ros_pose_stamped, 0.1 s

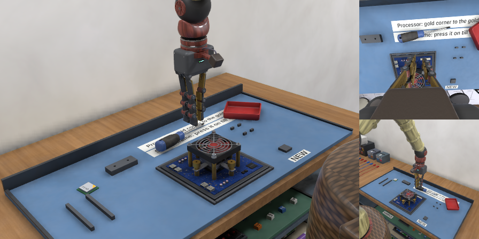R 572 124 121, 1 1 -100, 20 -98 0, 19. Camera -304 622 596, 80 -41 -43, -48 -88 -4
pose: {position: {x: 0.5717, y: 0.1239, z: 0.1212}, orientation: {x: -0.995, y: -0.101, z: -0.006, w: 0.002}}
gripper: {position: 0.0191}

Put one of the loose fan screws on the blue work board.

pose: {position: {x: 0.5436, y: 0.1065, z: 0.1212}, orientation: {x: -0.993, y: 0.122, z: -0.003, w: 0.001}}
gripper: {position: 0.0159}
